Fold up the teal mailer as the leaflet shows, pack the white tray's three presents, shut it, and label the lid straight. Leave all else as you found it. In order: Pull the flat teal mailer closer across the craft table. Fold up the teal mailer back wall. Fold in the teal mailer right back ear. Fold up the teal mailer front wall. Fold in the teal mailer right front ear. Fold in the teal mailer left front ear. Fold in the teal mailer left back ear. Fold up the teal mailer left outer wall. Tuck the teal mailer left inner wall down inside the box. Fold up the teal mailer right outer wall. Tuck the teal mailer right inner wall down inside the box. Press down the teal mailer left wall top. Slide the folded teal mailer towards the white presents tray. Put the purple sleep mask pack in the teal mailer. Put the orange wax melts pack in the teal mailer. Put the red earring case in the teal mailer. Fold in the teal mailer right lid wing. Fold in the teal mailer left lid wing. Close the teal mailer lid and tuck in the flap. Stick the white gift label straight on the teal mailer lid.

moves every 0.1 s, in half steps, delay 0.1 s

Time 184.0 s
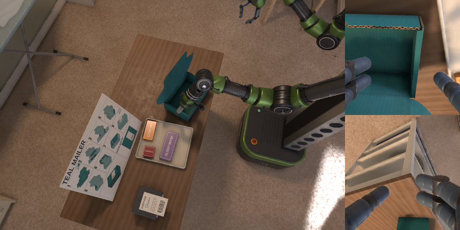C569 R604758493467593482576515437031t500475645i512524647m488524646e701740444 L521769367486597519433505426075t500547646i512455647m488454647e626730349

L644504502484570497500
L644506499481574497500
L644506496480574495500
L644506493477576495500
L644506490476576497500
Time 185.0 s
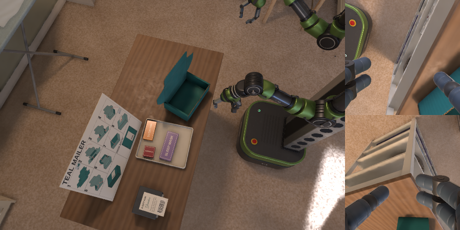C569 R605758493467593482576515437031t500475645i512524647m488524646e701740444 L569771365499600500400499501075t500547646i512455647m488454647e666740340

hold
hold
hold
hold
L504500498
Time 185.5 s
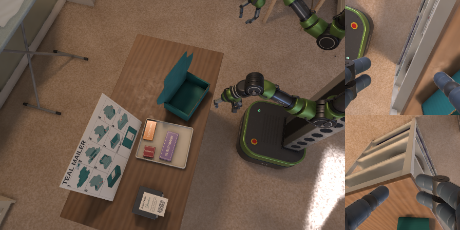C569 R604758493467593482576515437031t500475645i512524647m488524646e701740444 L569771365500600500400500502075t500547646i512455647m488454647e666740340

L504500498
hold
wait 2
B501502499
B503509496
B506519493
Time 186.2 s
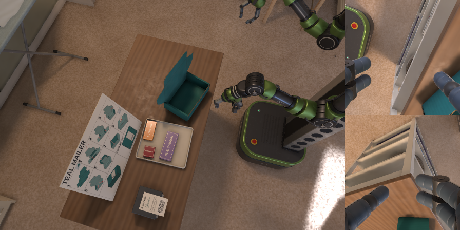C569 R604758493467593482576515437031t500475645i512524647m488524646e700740443 L569771365500600500400500502075t500547646i512455647m488454647e665740339

B509529489
B512537486
B515545483
B518552480
B520558478
